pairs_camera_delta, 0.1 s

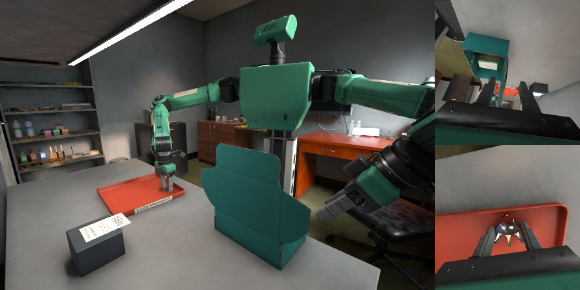R -240 198 946, 2 97 25, 72 16 -68, 49. L 216 123 388, -45 64 62, -70 18 -69, 44. Base. Camera 429, -2 -97 -23

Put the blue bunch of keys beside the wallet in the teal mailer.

R: position x=+13 y=-47 z=-21 rotation rx=-0.1 ry=-0.1 rz=+0.1 grip=-17 | L: position x=+0 y=+0 z=+0 | base forward=+0 left=+0 turn_left=+0.0
